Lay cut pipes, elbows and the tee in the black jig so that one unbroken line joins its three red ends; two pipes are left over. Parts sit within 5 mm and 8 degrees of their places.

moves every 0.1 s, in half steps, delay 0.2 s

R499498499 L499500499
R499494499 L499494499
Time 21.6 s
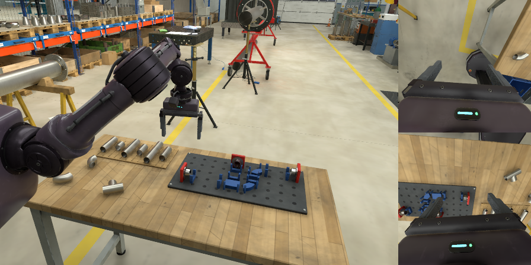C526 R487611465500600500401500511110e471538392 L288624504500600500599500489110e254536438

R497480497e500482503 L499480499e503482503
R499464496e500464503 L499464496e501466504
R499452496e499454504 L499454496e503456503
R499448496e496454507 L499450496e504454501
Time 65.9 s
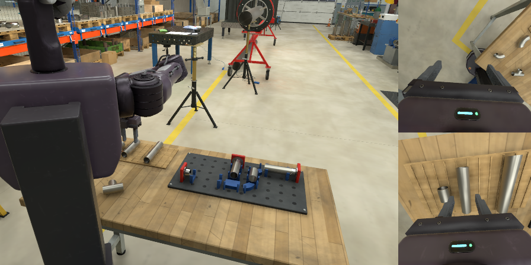C526 R420664551501600499596499473050e477565514 L303604483500600500595500532110e301516409

hold
hold
hold
R503500497
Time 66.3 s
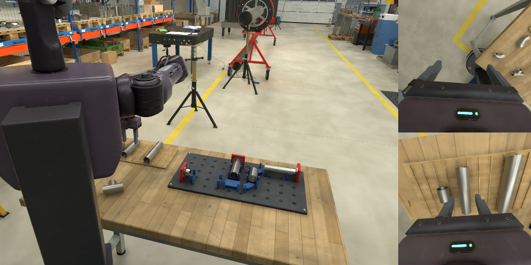C526 R420664551500600500596500473050e477565514 L303604483500600500595500532110e301516409

R506500497
hold
hold
hold
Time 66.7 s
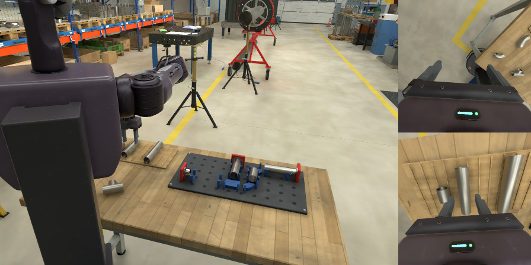C526 R421664551500600500596500473050e478565514 L303604483500600500595500532110e301516409

R501524499
R500548500
R500548497
R500536497500498500473
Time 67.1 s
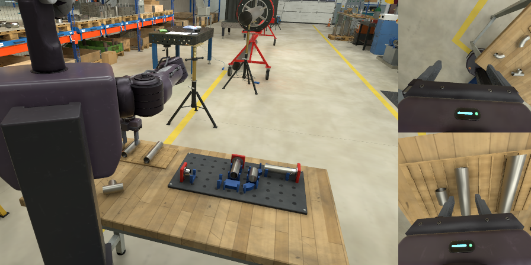C526 R421669551500600500596500473050e476568514 L303604483500600500595500532110e301516409

R501520499
R503506497
hold
hold
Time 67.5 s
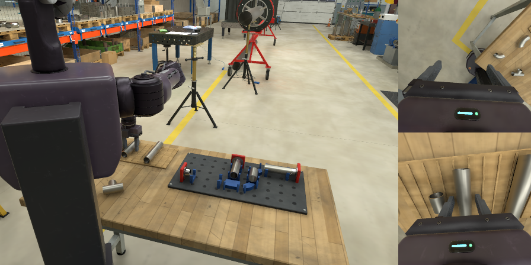C526 R420675551500600499597499474050e475571514 L303604483500600500595500532110e301516409

R501500499
hold
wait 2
R501472499
R504442499
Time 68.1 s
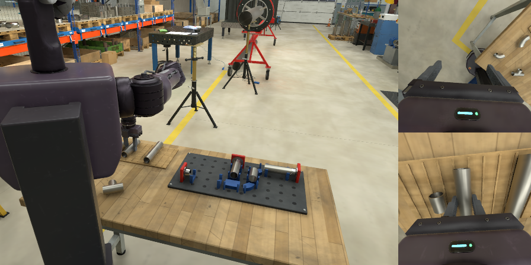C526 R420675551501600500597499474033e475571514 L303604483500600500595500532110e301516409

R514410494501496501500
R530398485500488500500e541444490
R565426469500472500500e567454479
R598466454500458500500e592472466
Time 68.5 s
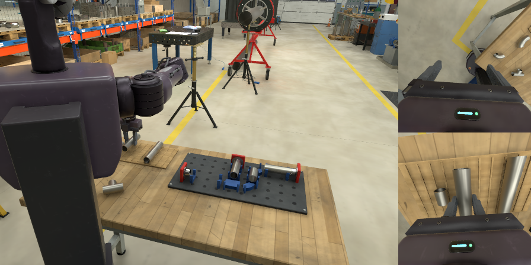C526 R422661551500600500597500476033e482562513 L303604484500600500595500532110e301516409

R614490447500452500500
R614496447499450499500
R612498443499450499500
R608498439499450501500
